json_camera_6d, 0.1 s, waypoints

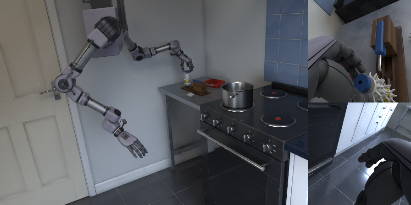R -90 272 1436, 41 82 39, 66 3 -75, 96, tips 15 -12 123, 26 105 124, 5 106 125, -16 106 122, -40 102 103. L 267 -259 2097, 10 93 35, -84 -11 54, 37, tips 15 -21 125, 23 -73 125, 5 -72 126, -11 -40 66, -27 -38 59. Camera 1476, -10 -94 -33
{"right": {"position": [-0.090, 0.272, 1.436], "rotation": [0.633, -0.565, 0.530, 0.660, 0.035, -0.751], "gripper": 0.096, "thumb": [0.015, -0.012, 0.123], "index": [0.026, 0.105, 0.124], "middle": [0.005, 0.106, 0.125], "ring": [-0.016, 0.106, 0.122], "little": [-0.040, 0.102, 0.103]}, "left": {"position": [0.267, -0.259, 2.097], "rotation": [-0.540, 0.342, -0.769, -0.836, -0.114, 0.536], "gripper": 0.037, "thumb": [0.015, -0.021, 0.125], "index": [0.023, -0.073, 0.125], "middle": [0.005, -0.072, 0.126], "ring": [-0.011, -0.040, 0.066], "little": [-0.027, -0.038, 0.059]}}

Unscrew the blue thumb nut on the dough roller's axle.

{"right": {"position": [-0.089, 0.271, 1.435], "rotation": [0.633, -0.564, 0.531, 0.660, 0.034, -0.751], "gripper": 0.096, "thumb": [0.015, -0.012, 0.123], "index": [0.026, 0.105, 0.124], "middle": [0.005, 0.106, 0.125], "ring": [-0.016, 0.106, 0.122], "little": [-0.040, 0.102, 0.103]}, "left": {"position": [0.266, -0.261, 2.094], "rotation": [-0.969, 0.167, -0.180, -0.224, -0.302, 0.927], "gripper": 0.037, "thumb": [0.015, -0.021, 0.125], "index": [0.023, -0.072, 0.125], "middle": [0.005, -0.072, 0.125], "ring": [-0.011, -0.040, 0.066], "little": [-0.027, -0.038, 0.059]}}
